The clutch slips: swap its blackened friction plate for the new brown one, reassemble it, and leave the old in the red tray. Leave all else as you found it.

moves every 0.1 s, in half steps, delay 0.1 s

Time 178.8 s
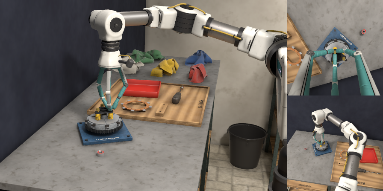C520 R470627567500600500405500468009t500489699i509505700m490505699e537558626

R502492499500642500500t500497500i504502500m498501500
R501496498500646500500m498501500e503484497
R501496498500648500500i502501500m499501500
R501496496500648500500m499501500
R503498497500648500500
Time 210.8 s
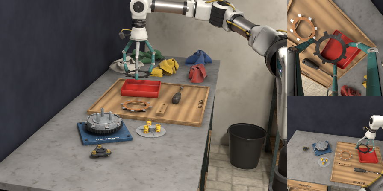C520 R495627680500600499509501600124t500413699i552530700m449530700e585561675

R521546558
R511540526
R505524506
hold
hold
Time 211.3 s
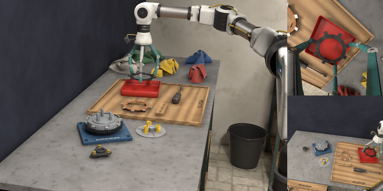C520 R498635688500600500511500599124t500413699i551530700m449530700e587565677

hold
R500506492
R501518490
R501536490500502500500
R502548494
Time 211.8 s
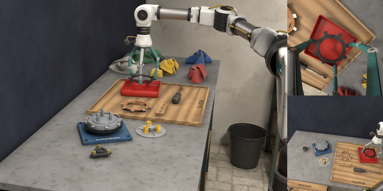C520 R498638687500600500511500599124t500413699i552530700m449530700e587566677

R501550496e496518501
R501544496m516486499e494516500
R501532498e496510499
R501522496
R503512497
